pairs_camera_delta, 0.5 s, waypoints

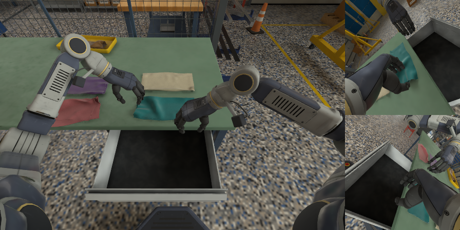R 66 50 539, -1 62 79, -100 0 -1, 44, tips 15 17 124, 21 76 125, 4 77 126, -13 76 122, -28 79 109. L -162 -55 596, 2 61 79, -100 2 1, 44, tips 15 -18 124, 21 -76 125, 4 -77 126, -13 -77 122, -28 -79 109. Base. Head 0 52. Camera 1374, 0 -61 -79

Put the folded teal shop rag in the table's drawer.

R: position x=-90 y=-46 z=+92 rotation rx=+0.4 ry=+0.0 rz=+0.0 grip=+1 thumb thumb_x=+0 thumb_y=+0 thumb_z=+0 index index_x=+0 index_y=+0 index_z=+0 middle middle_x=+0 middle_y=+0 middle_z=+0 ring ring_x=+0 ring_y=+0 ring_z=+0 little little_x=+0 little_y=+0 little_z=+0 | L: position x=+117 y=-16 z=+90 rotation rx=+0.0 ry=+0.3 rz=+0.4 grip=-1 thumb thumb_x=+0 thumb_y=+1 thumb_z=+0 index index_x=+0 index_y=+0 index_z=+0 middle middle_x=+0 middle_y=+0 middle_z=+0 ring ring_x=+0 ring_y=+0 ring_z=+0 | base forward=+0 left=+0 turn_left=+0.0
